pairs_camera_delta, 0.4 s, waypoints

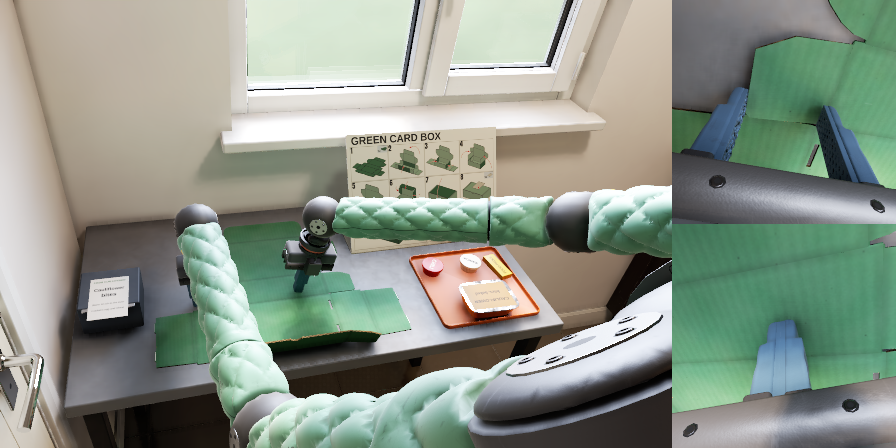R -88 145 1277, -29 77 57, 92 6 38, 0. L -280 164 1215, -2 77 64, 97 -15 21, 56. Base. Camera 926, 9 -78 -62

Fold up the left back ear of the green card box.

R: position x=-2 y=+7 z=+6 rotation rx=+0.2 ry=-0.2 rz=+0.4 grip=+1 | L: position x=+14 y=-20 z=-12 rotation rx=+0.0 ry=+0.4 rz=-0.4 grip=-1 | base forward=+0 left=+0 turn_left=+0.0
